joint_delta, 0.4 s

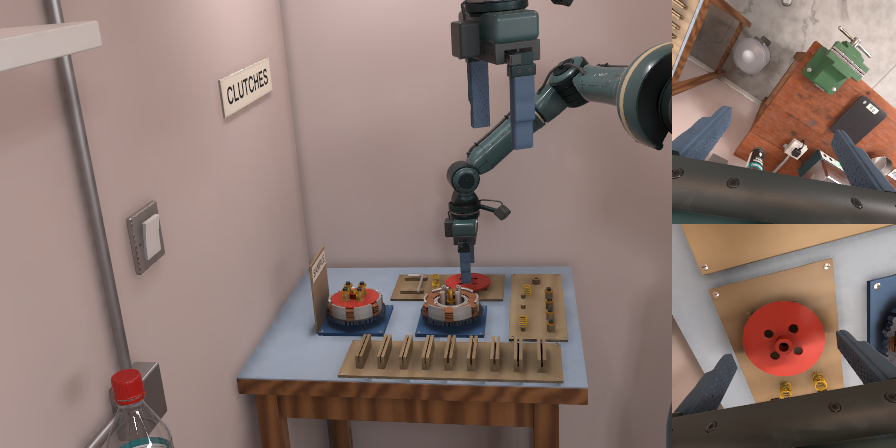R joints -6 90 -31 86 93 -53 17, 301 -580 46, -1 1 -100, 39 92 0, 110. L joints 139 22 -127 58 -45 103 -154, 516 213 537, 0 0 -100, 0 100 0, 110. Torso joints 500. Base. Camera 823 1022 724, -14 -94 -31, -98 18 -9

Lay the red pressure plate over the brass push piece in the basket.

R509467504480472489497500
